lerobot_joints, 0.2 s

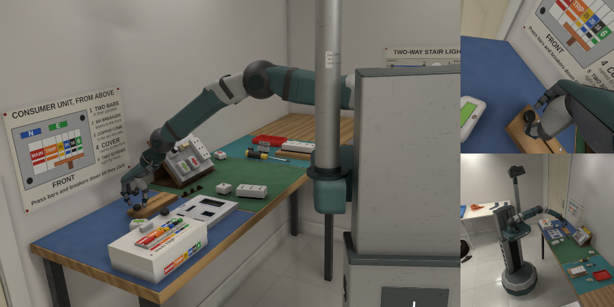R joints -77 71 54 17 -1, 222 740 44, 1 0 -100, 22 98 0, 22, tips 15 21 124, 15 72 125, 6 44 74. Torso joints 689. Base. Camera -953 240 586, 94 15 -31, 14 -99 -6
{"j1.pos": -76.6, "j2.pos": 71.0, "j3.pos": 54.5, "j4.pos": 17.5, "j5.pos": -1.2, "grip.pos": 23, "thumb_x.pos": 15.0, "thumb_y.pos": 21.3, "thumb_z.pos": 124.3, "index_x.pos": 15.1, "index_y.pos": 72.2, "index_z.pos": 125.1, "middle_x.pos": 6.2, "middle_y.pos": 43.5, "middle_z.pos": 74.5, "t1.pos": 688.8, "forward.pos": 0.0, "left.pos": 0.0, "turn_left.pos": 0.0}

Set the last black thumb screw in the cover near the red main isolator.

{"j1.pos": -76.5, "j2.pos": 71.8, "j3.pos": 54.2, "j4.pos": 17.0, "j5.pos": -1.2, "grip.pos": 16, "thumb_x.pos": 15.0, "thumb_y.pos": 26.2, "thumb_z.pos": 124.3, "index_x.pos": 15.1, "index_y.pos": 68.2, "index_z.pos": 125.1, "middle_x.pos": 6.4, "middle_y.pos": 43.6, "middle_z.pos": 74.3, "t1.pos": 688.9, "forward.pos": 0.0, "left.pos": 0.0, "turn_left.pos": 0.0}
